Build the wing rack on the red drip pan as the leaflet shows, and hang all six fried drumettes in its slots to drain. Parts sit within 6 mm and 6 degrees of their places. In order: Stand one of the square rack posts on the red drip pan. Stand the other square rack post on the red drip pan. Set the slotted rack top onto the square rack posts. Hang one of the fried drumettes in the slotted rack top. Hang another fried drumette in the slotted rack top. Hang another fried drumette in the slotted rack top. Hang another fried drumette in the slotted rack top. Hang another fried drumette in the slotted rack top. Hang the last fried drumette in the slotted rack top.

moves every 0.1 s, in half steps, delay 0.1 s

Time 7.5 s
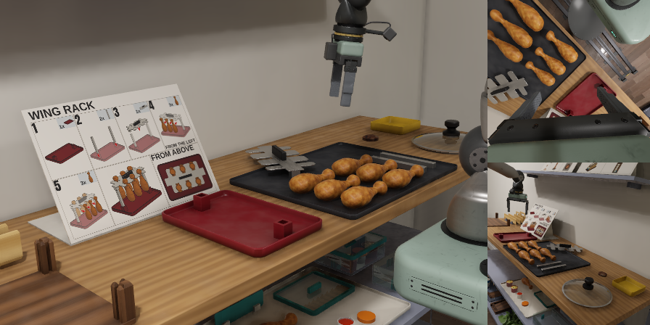C517 R549569584488599498505499400110e625492529

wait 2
R500500500500498500500
R500502503499496501500
R500504506500494503500
R500506506500490503500
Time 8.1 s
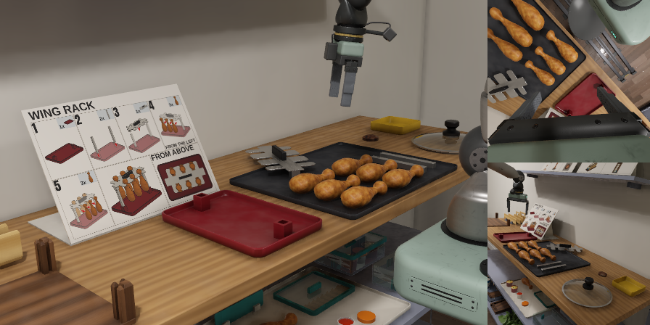C517 R549569584487599498507499400110e625492529

R500506506500486503500
R501508510498484504500
R501510513498482504500
R501510513500482506500e486498502
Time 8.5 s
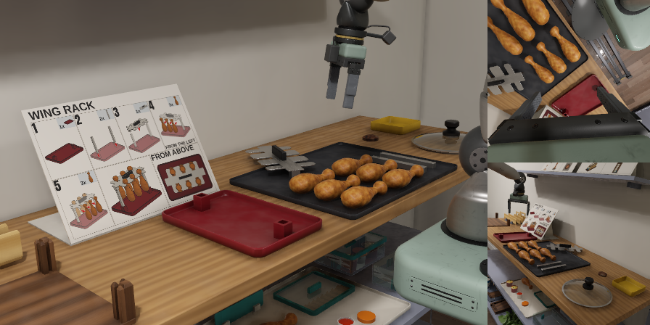C517 R549571586484599496518498402110e624492530

R499510514500478508500e487498501
R502512517500476508500e488500505
R502514520501474510500e488500508
R502514520502472511500e490500509
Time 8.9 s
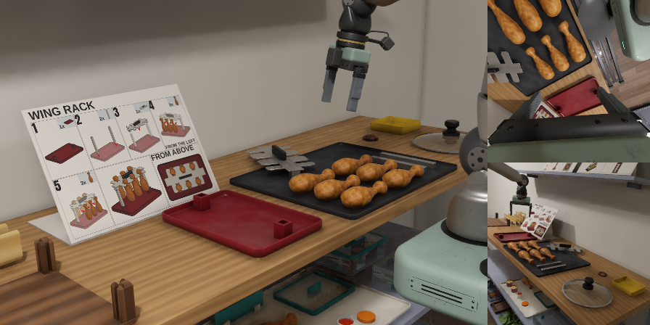C517 R549574590480598492535500406110e622492531

R505514523504472510500e488500511
R506514527505470512500e488500511
R506516530508468515500e488498511
R507516531509468516500
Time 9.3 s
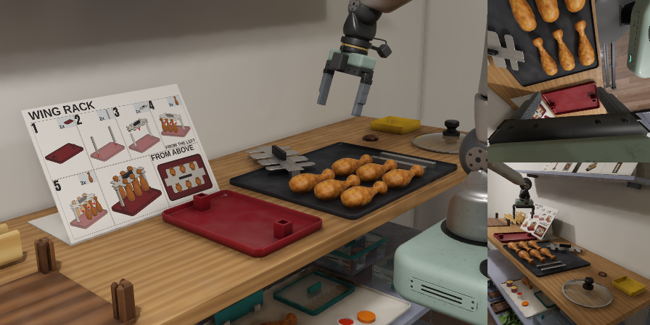C517 R550577596471595490558508419110e618492534

R508516533511468515500
R511518536513468515500
R512518537515468516500
R515516538518468516500
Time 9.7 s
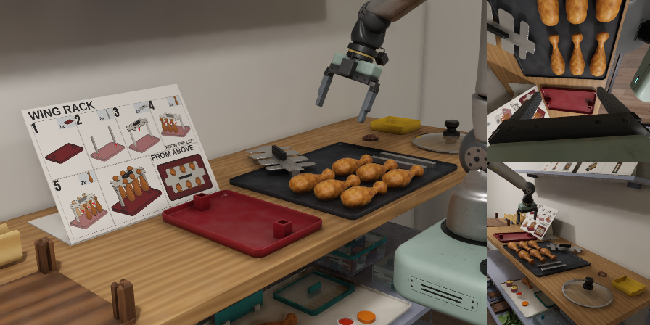C517 R552581603464593490573521435110e617492536

R518516540519468515500
R521518543523468514500
R525518545525468512500
R528518542526468511500
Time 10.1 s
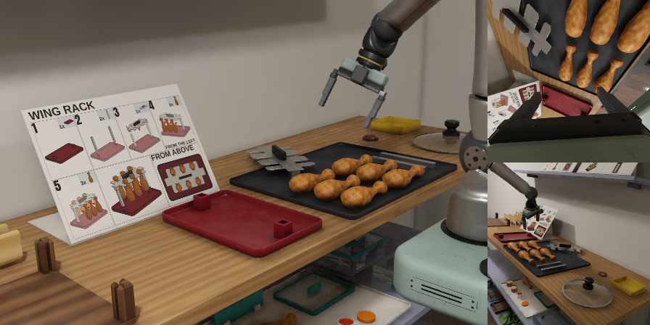C517 R556585612455589494582539459110e614492540

R530520545529470511500
R533520545531472510500
R536518546531472507500
R539518543531474504500
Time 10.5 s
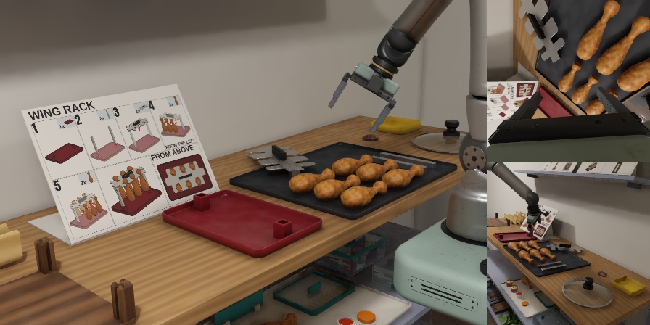C517 R563589622448585502585552489110e613492545

R543520544532476503500
R545520540533476500500e505504520
R546520539533476497500
R551518538533478494500
